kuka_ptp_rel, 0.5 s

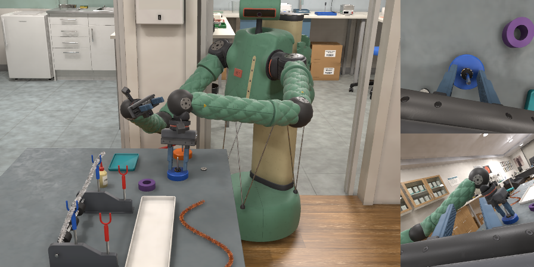R joints 53 0 -35 76 121 -42 -52, 908 246 173, 8 93 35, 96 3 -28, 45. L joints 82 43 -66 64 63 -95 56, 1015 506 38, 20 16 -97, 64 -77 0, 38. Torso joints 442. Camera 1858 1545 654, -63 -69 -35, -74 67 1

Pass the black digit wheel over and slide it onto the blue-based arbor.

L: PTP_REL {A1 4.56, A2 -0.62, A3 -0.44, A4 -1.29, A5 1.21, A6 -3.53, A7 -1.04}
